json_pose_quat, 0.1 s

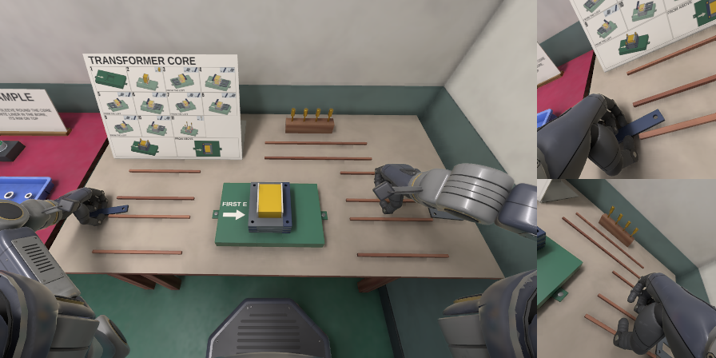R 382 -270 113, 0 0 -100, 100 0 0, 16, tips 17 25 107, 17 69 107, 7 44 74, -10 40 66, -21 39 59. L 399 472 -4, 3 -21 -98, -98 -19 1, 8, tips 18 -30 106, 18 -62 108, 6 -44 69, -10 -41 61, -21 -40 55. Base. Head 0 55. Camera 104 0 592, 57 0 -82, 0 -100 0
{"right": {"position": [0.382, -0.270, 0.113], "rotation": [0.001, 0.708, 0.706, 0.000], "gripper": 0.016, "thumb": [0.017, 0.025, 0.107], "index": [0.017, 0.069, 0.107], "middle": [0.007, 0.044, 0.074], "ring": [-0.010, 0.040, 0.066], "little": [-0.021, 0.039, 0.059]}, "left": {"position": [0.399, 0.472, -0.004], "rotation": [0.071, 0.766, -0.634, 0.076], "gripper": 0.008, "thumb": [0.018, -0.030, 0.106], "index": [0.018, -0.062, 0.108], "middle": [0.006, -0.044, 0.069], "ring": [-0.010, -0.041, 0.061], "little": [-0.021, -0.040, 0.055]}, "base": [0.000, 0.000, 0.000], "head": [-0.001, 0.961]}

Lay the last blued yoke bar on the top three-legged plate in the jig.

{"right": {"ring": [-0.010, 0.040, 0.065]}, "left": {"position": [0.399, 0.472, -0.001], "gripper": 0.000, "thumb": [0.018, -0.036, 0.104], "index": [0.019, -0.055, 0.105], "middle": [0.006, -0.044, 0.067], "ring": [-0.010, -0.041, 0.058], "little": [-0.021, -0.040, 0.053]}}
